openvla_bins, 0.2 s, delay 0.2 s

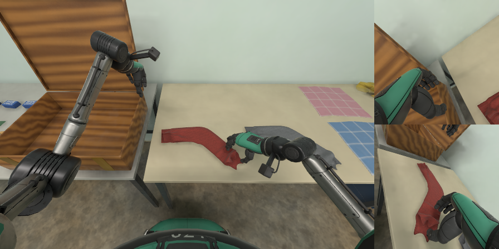R 193 116 546, -7 59 81, -63 -65 41, 53, tips 15 12 124, 21 80 126, 4 81 126, -12 82 121, -28 84 109. L -181 -144 555, -1 65 76, 6 76 -65, 51, tips 15 -14 124, 21 -79 125, 4 -80 125, -12 -80 121, -27 -82 109. Base. Head 0 45. Camera 1336, 0 -65 -76

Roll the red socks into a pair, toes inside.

128 134 135 128 128 127 117 128 128 128 128 128 128 128 128 128 128 128 128 128 128 128 128 128 128 128 128 128 134 128 128 128 128 128 128 128 128 128 128 128 128 128 128 128 128 128 128 128 128
